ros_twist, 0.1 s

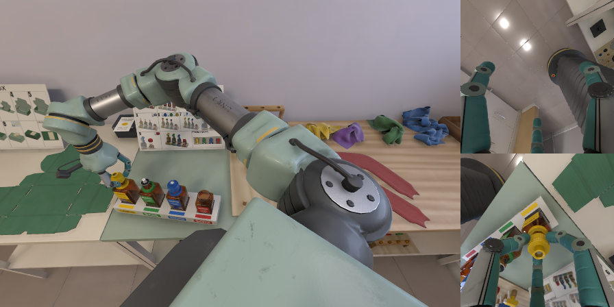R 577 -105 162, 0 -2 -100, 82 -58 1, 30, tips 0 -21 146, 22 12 146, -19 12 146. L 304 430 348, 0 0 -100, 50 -87 0, 142, tips 0 82 147, 71 -41 147, -71 -41 147. Base. Head -52 47. Camera 75 -60 658, 41 -54 -74, -79 -61 0

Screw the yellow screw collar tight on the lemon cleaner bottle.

right_twist: {linear: {x: 0.003, y: 0.002, z: -0.001}, angular: {x: 0.03, y: -0.08, z: -2.08}}
right_gripper: {position: 0.015}
right_thumb: {thumb_x: 0.000, thumb_y: 0.009, thumb_z: -0.010}
right_index: {index_x: -0.020, index_y: -0.011, index_z: -0.010}
right_middle: {middle_x: 0.028, middle_y: -0.018, middle_z: -0.015}
left_twist: {linear: {x: 0.000, y: 0.000, z: 0.000}, angular: {x: 0.00, y: 0.00, z: 0.00}}
left_gripper: {position: 0.142}
left_thumb: {thumb_x: 0.000, thumb_y: 0.000, thumb_z: 0.000}
left_index: {index_x: 0.000, index_y: 0.000, index_z: 0.000}
left_middle: {middle_x: 0.000, middle_y: 0.000, middle_z: 0.000}
cmd_vel: {linear: {x: 0.000, y: 0.000}, angular: {z: 0.00}}
head: {pan: 0.00, tilt: 0.00}
